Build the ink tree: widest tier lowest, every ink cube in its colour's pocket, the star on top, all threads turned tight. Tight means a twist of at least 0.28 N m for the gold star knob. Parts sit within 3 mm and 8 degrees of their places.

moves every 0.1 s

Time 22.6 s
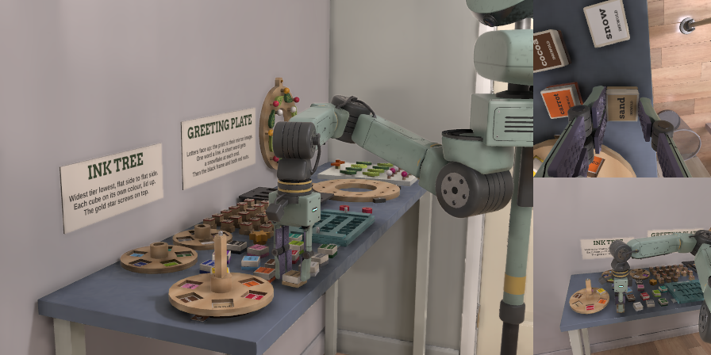C511 R513604549500600500585500447033e546543633

R496471486500494500500
R491472474500489500500
R487476463500485500500
R483482456500483500500
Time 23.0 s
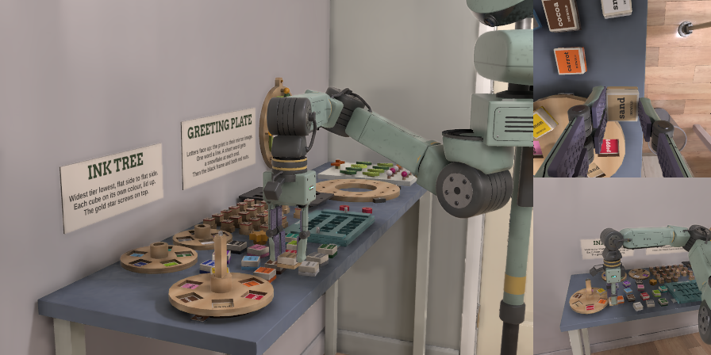C511 R509593539500600500591500459033e539538624

R480486453500482501500
R477490453500482501500
R474494455499482501500
R469499458499482500500
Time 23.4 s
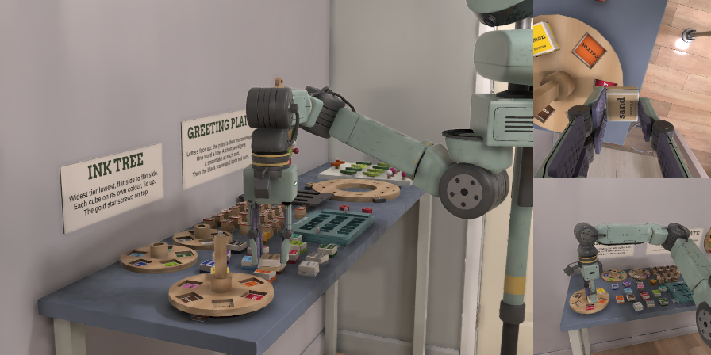C511 R500588520500600500599500484033e526537605

R463505466499482500500
R461510479500484501500
R464514496500488501500
R473516506499492501500
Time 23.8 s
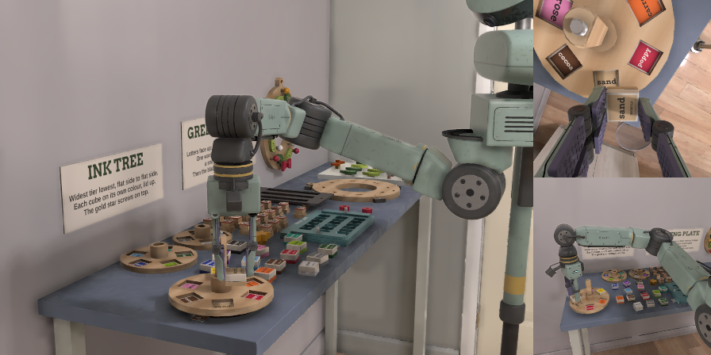C511 R485591510501600501600499507033e519542593

R486515507499496501500
R495511504
hold
R500501501
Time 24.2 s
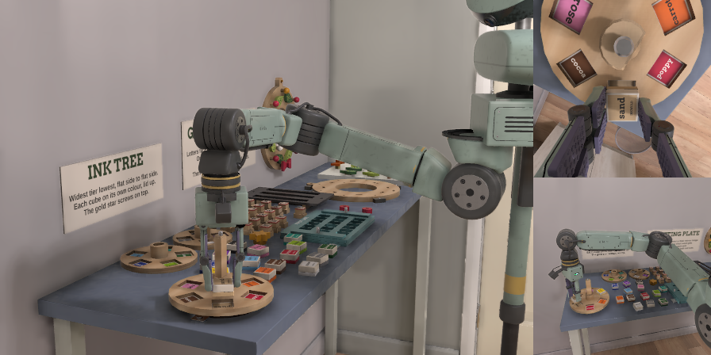C511 R481596512500600500599500510033e518545594

hold
hold
hold
R500506500
R499512500
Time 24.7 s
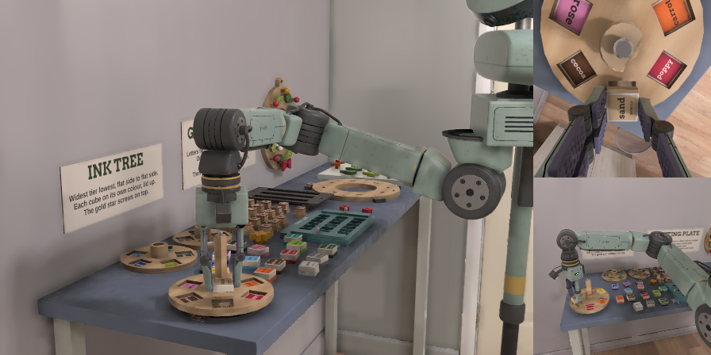C511 R481596512500600500599500510033e518545594

R499513500
R500510500
R500508500
R500507500
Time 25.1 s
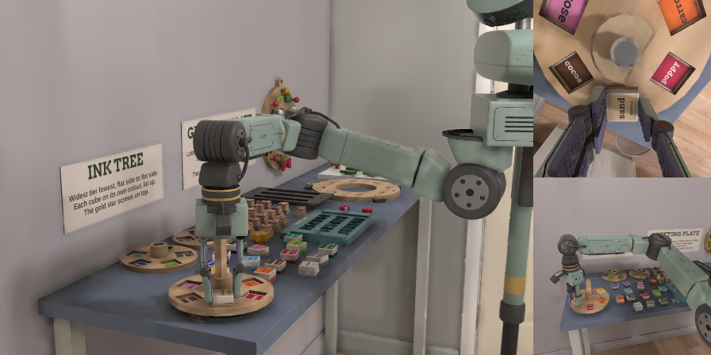C511 R481601512500600500599500510033e518547595

R500504500
hold
hold
R500501500500500500510
R500501500500500500508
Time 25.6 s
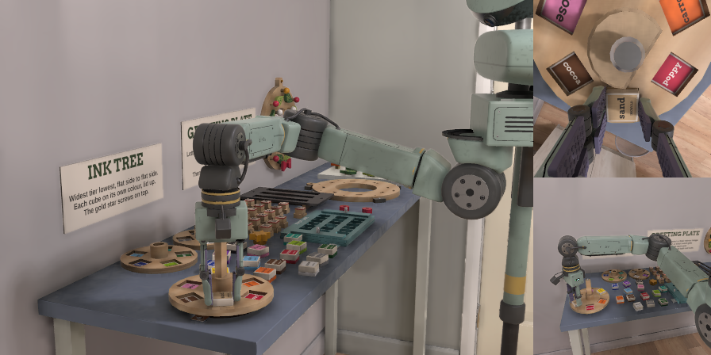C511 R481602512500600500599500510034e518547595

hold
hold
R501495500
R504486499
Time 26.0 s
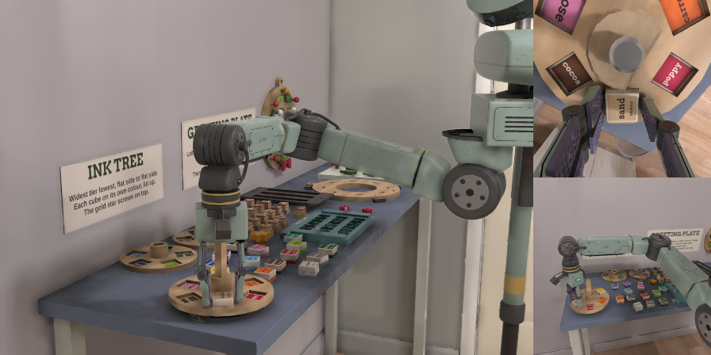C511 R481602512500600500599500510042e518547595

R516482501500504500500
R533485507500509500500
R540488519500512500500
R538490535500514500500
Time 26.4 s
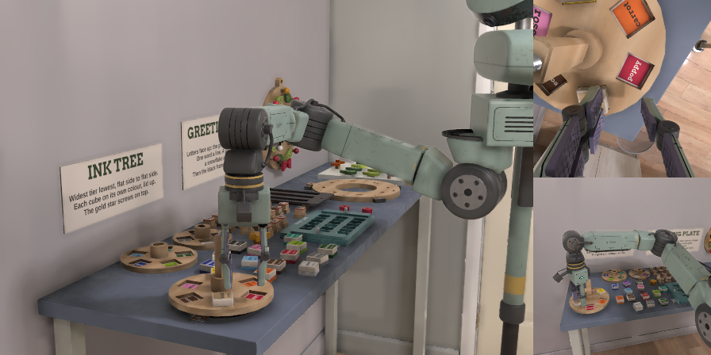C511 R492595516499600500600501500042e522542601

R529493547500515499500
R521495555500516499500
R513497556500515499500e533503546
R507499557501515499500
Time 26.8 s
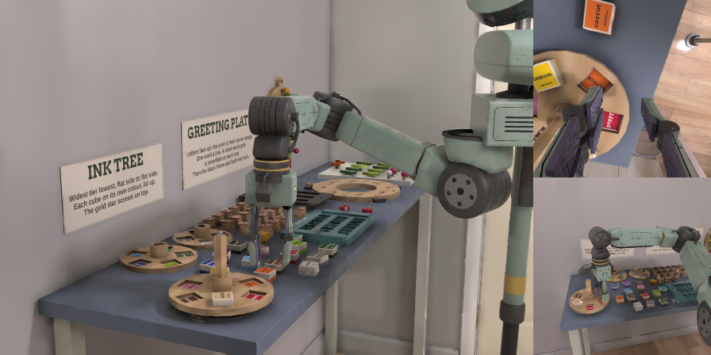C511 R502593537499600500598501478042e535541621

R500502555501515499500
R493504550500513499500
R489507537500509499500
R490509520
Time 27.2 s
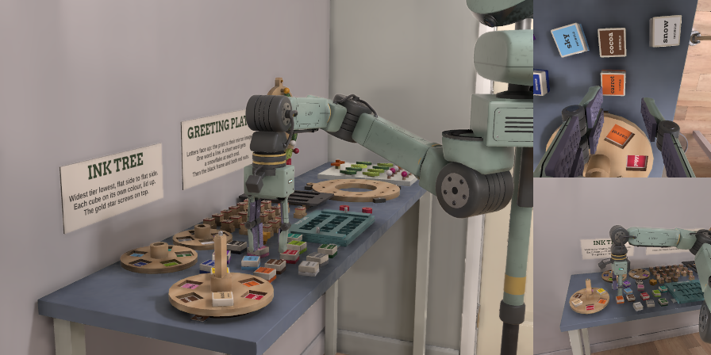C511 R500594557500600499592500461042e547543634

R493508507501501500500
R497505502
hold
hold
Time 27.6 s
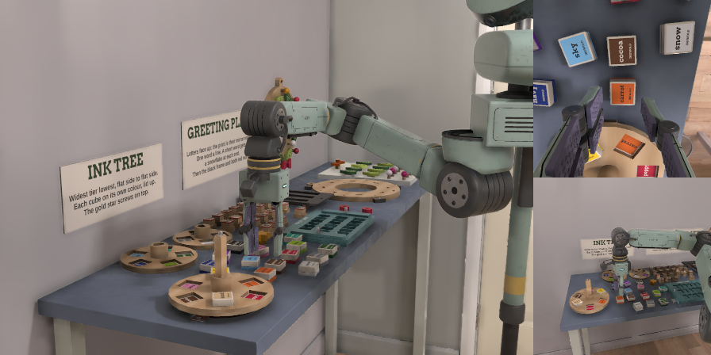C511 R498596559500600500592500460042e547544634

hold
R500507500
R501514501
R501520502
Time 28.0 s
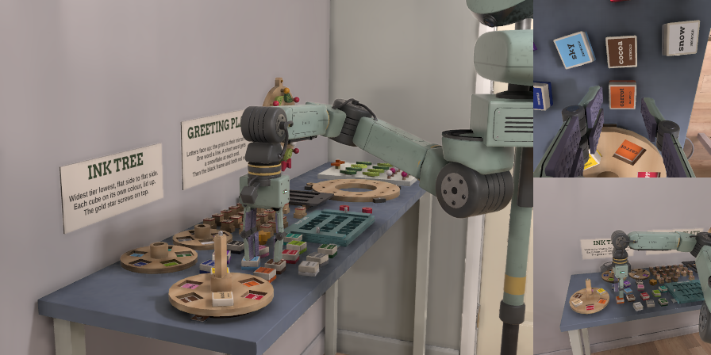C511 R499600559500600500592500460042e547546634

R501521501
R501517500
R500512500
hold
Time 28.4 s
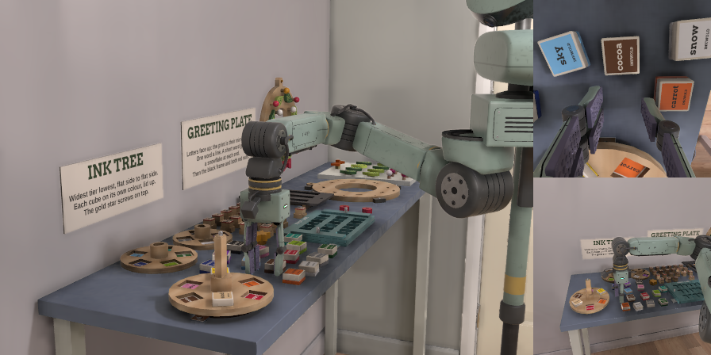C511 R499607559500600500592500460042e547549635

R500502500
hold
hold
R500490500
R501481500
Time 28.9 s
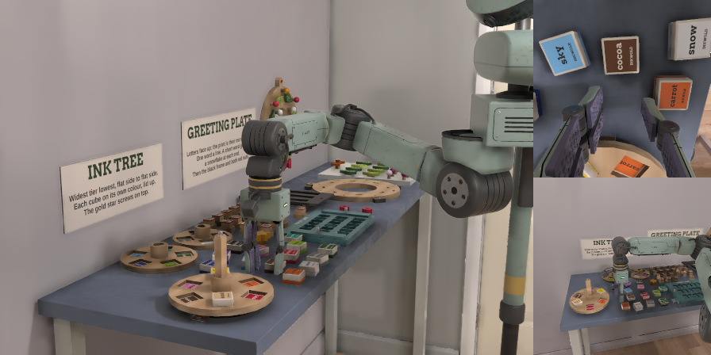C511 R499604559500600500592500460042e547549635

R508476499
R517479498
R526486496
R530492496
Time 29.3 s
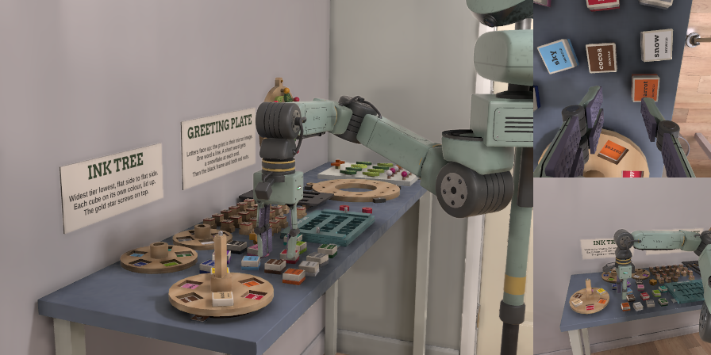C511 R507597558500600500592500460042e550544636

R526497496
R517499497
R508500499
R502500500
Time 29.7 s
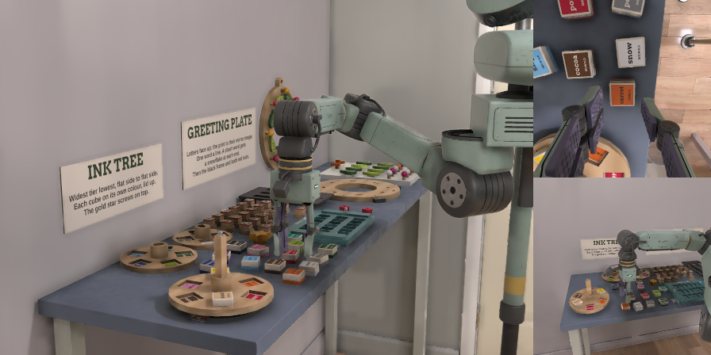C511 R513596557500600500592500460042e553543638

R500500500
hold
R500501500
R500507500
R501514500500499500500
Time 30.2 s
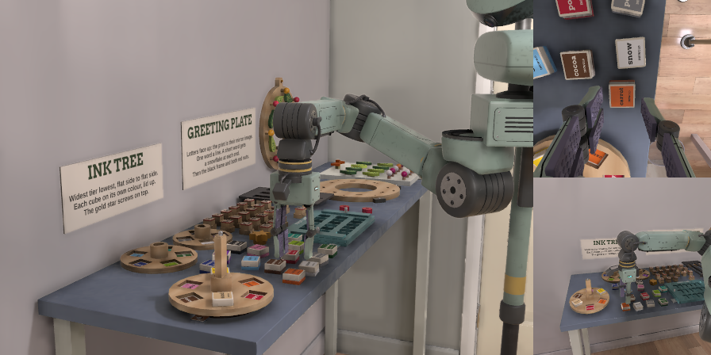C511 R513598557500600500592500460042e553543638

R501519499
R500520499
R500517500
R500511500
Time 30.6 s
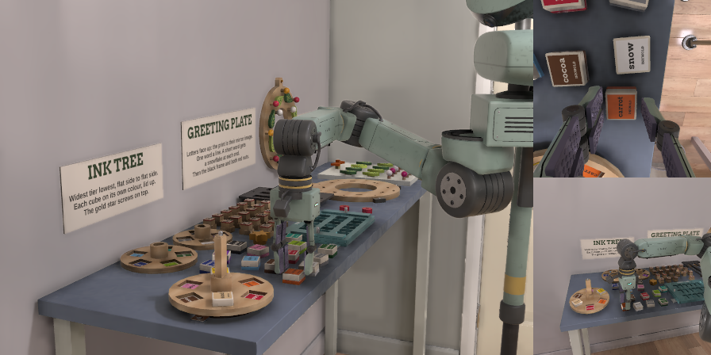C511 R513606557500600500592500461042e552547638

R500505500
hold
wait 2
R500500501500500500476
hold
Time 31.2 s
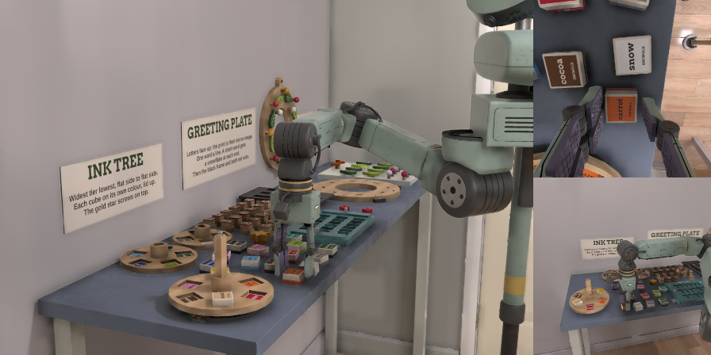C511 R513606557500600500592500461040e552547638

R500500500
hold
hold
hold
